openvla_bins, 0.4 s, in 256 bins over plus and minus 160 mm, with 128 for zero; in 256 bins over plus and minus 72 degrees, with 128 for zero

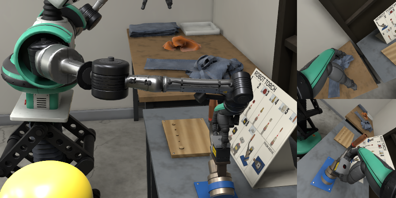R 210 114 1211, 1 93 37, -8 -37 93, 51, tips 15 13 124, 24 79 125, 6 79 125, -10 42 56, -22 42 51. L 35 -406 1839, 2 93 37, -100 5 -7, 96, tips 15 12 123, 21 -106 124, 4 -106 125, -13 -107 122, -28 -104 102. Base. Camera 777, -2 -93 -38

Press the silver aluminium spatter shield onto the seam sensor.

131 130 130 128 127 124 97 128 128 128 128 128 128 128 128 128 128 128 128 128 128 128 128 128 128 128 128 128 255 128 128 128 128 128 128 128 128 128 128 128 128 128 128 128 128 128 128
